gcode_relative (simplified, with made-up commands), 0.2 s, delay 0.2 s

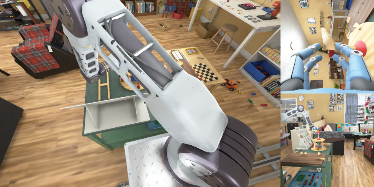R 806 115 282, 49 -87 -3, -3 2 -100, 33, tips 19 -25 147, 18 24 147, -18 23 146, -18 -23 146. Base. Camera 230 174 703, 55 -13 -82, -22 -98 0

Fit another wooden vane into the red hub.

G91 G1 X-0.5 Y2.2 Z0.0 A0.0 B0.0 C0.0 S34.3
